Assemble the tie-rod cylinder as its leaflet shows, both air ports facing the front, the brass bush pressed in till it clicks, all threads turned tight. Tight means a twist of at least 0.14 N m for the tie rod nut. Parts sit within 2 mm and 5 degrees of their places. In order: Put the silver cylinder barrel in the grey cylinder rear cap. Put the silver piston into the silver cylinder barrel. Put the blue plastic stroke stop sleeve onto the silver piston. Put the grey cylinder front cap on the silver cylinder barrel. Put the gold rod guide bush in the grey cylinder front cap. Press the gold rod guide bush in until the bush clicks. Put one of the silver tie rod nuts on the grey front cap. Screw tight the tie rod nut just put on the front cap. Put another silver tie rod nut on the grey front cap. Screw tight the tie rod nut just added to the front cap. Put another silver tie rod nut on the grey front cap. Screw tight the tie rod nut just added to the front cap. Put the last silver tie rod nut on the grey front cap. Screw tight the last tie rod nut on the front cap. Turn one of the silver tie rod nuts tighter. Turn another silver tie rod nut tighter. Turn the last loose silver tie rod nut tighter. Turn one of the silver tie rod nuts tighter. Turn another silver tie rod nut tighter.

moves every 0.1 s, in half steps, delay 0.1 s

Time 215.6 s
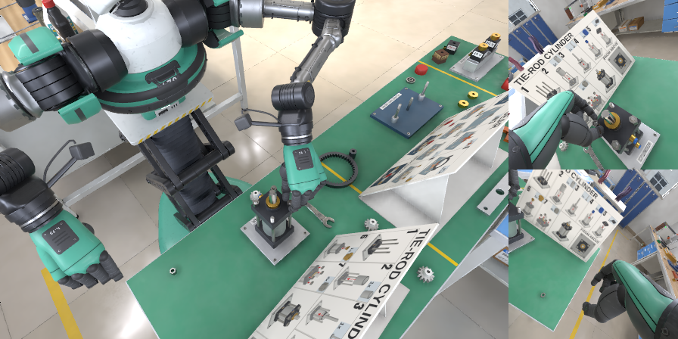C553 R429631296500600500570500429021t515521624i515572625m506543574r490540566l479539559e331600337 L511648334487599493453500588006t519468625i517439625m507455563r490457556l478458551e543604434

L496498501500414500500i500502499
L497500502500448500500
L498500501502480499500t502501500i500501500
Li500501500
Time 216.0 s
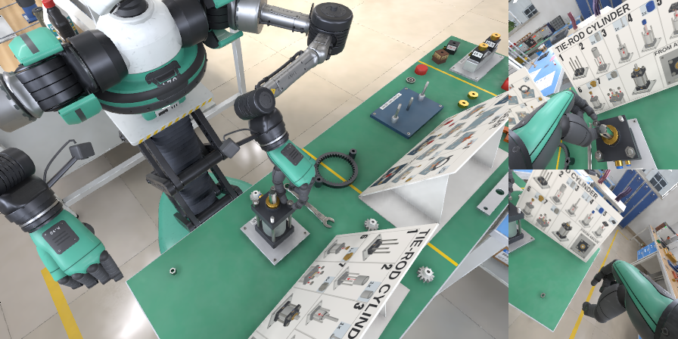C553 R429631296500600500571500429021t515521624i515572625m506543574r490540566l479539559e331600337 L512647334493599487416501554005t516467624i516439625m507455563r490457556l478458551e540605426

Lt503501500
Lt503501500
Lt503502500
Lt504502500
Li500502499
Lt500499500i499498500m499502511r500503510l501503508
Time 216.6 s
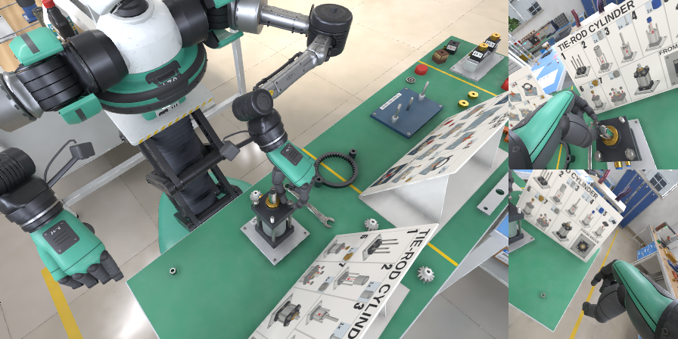C553 R429631296500600500570500429021t515521624i515572625m506543574r490540566l479539559e331600337 L512647334493599488416501554005t517467624i516439625m507455563r490457556l478458551e540605425

L497502500500494500500t498497501
L497502500500488500500i499497501
Lt499501500
L502502499t500496498i500505499m500499500r500500499
